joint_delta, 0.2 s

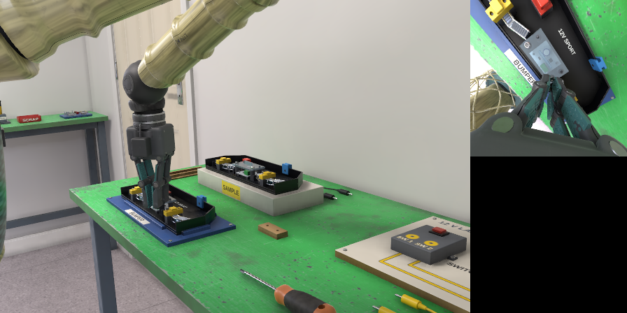R joints 113 24 61 133 93 62 65, 469 18 57, 1 0 -100, 62 -79 1, 8. Torso joints 589. Camera 107 -867 350, 52 83 -22, 84 -54 -4

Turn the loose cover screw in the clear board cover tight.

R498492503498503496755492
